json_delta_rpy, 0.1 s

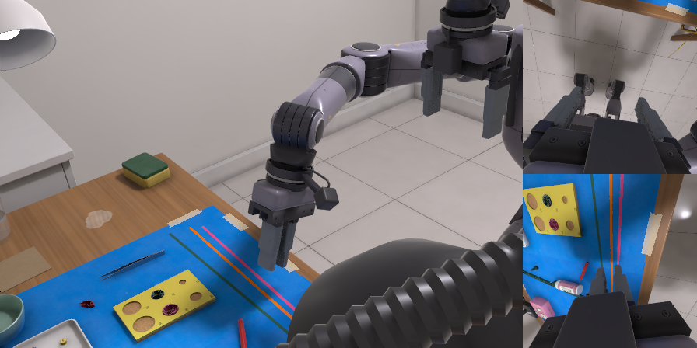R 666 -166 814, 35 5 -94, -92 -17 -35, 16. L 401 -48 998, 0 0 -100, 0 -100 0, 94. Camera 1033 443 1385, -44 -74 -51, -82 57 -11

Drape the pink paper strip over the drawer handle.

{"right": {"position": {"x": 4.4, "y": 2.0, "z": -7.3}, "rotation": {"roll": 0.2, "pitch": 0.3, "yaw": -0.5}}}
